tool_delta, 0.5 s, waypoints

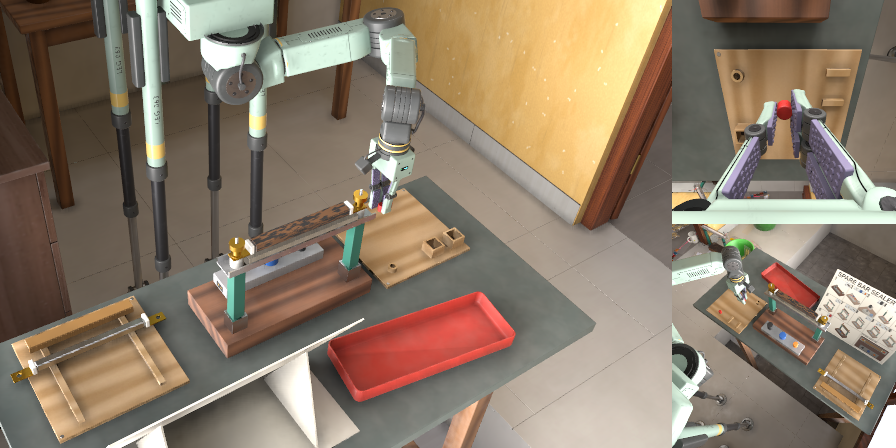R 203 1038 1229, 0 100 0, -57 0 82, 14. Base. Camera 1166, 7 67 74, 100 -10 0

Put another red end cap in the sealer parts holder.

R476525595501501501495 B500500500
